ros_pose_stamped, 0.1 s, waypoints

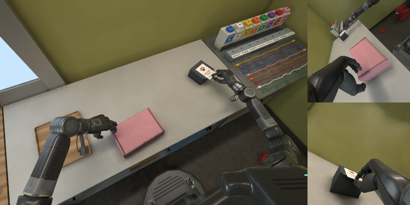R 564 -484 82, 76 23 -61, 63 -1 78, 0, tips 15 38 124, 17 50 125, 6 44 72, -10 40 64, -21 39 57. L 478 227 139, 0 2 -100, -10 99 2, 40, tips 15 -19 124, 24 -74 125, 6 -74 125, -10 -40 66, -22 -39 60. Base. Camera 180 170 859, 42 -26 -87, -46 -89 4
right_pose: {position: {x: 0.5636, y: -0.4844, z: 0.0824}, orientation: {x: 0.601, y: 0.667, z: 0.376, w: 0.228}}
right_gripper: {position: 0.0000}
right_thumb: {thumb_x: 0.0152, thumb_y: 0.0380, thumb_z: 0.1239}
right_index: {index_x: 0.0168, index_y: 0.0503, index_z: 0.1248}
right_middle: {middle_x: 0.0065, middle_y: 0.0437, middle_z: 0.0716}
right_ring: {ring_x: -0.0098, ring_y: 0.0401, ring_z: 0.0636}
right_little: {little_x: -0.0210, little_y: 0.0392, little_z: 0.0574}
left_pose: {position: {x: 0.4784, y: 0.2271, z: 0.1394}, orientation: {x: -0.050, y: 0.999, z: 0.010, w: 0.002}}
left_gripper: {position: 0.0398}
left_thumb: {thumb_x: 0.0151, thumb_y: -0.0192, thumb_z: 0.1245}
left_index: {index_x: 0.0239, index_y: -0.0742, index_z: 0.1254}
left_middle: {middle_x: 0.0063, middle_y: -0.0740, middle_z: 0.1253}
left_ring: {ring_x: -0.0096, ring_y: -0.0397, ring_z: 0.0661}
left_little: {little_x: -0.0216, little_y: -0.0394, little_z: 0.0600}
base: {forward: 0.0000, left: 0.0000, turn_left: 0.000}

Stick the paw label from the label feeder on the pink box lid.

right_pose: {position: {x: 0.5744, y: -0.4805, z: 0.1029}, orientation: {x: 0.602, y: 0.668, z: 0.375, w: 0.227}}
right_thumb: {thumb_x: 0.0182, thumb_y: 0.0662, thumb_z: 0.1102}
right_index: {index_x: 0.0227, index_y: 0.0226, index_z: 0.1089}
right_middle: {middle_x: 0.0065, middle_y: 0.0438, middle_z: 0.0667}
right_ring: {ring_x: -0.0097, ring_y: 0.0401, ring_z: 0.0588}
right_little: {little_x: -0.0208, little_y: 0.0396, little_z: 0.0536}
left_pose: {position: {x: 0.4778, y: 0.2256, z: 0.1390}, orientation: {x: -0.050, y: 0.999, z: 0.010, w: 0.002}}
left_gripper: {position: 0.0407}
left_thumb: {thumb_x: 0.0151, thumb_y: -0.0196, thumb_z: 0.1245}
left_index: {index_x: 0.0239, index_y: -0.0739, index_z: 0.1255}
left_middle: {middle_x: 0.0062, middle_y: -0.0739, middle_z: 0.1254}
left_ring: {ring_x: -0.0096, ring_y: -0.0404, ring_z: 0.0654}
left_little: {little_x: -0.0214, little_y: -0.0392, little_z: 0.0593}
base: {forward: 0.0001, left: 0.0001, turn_left: 0.000}
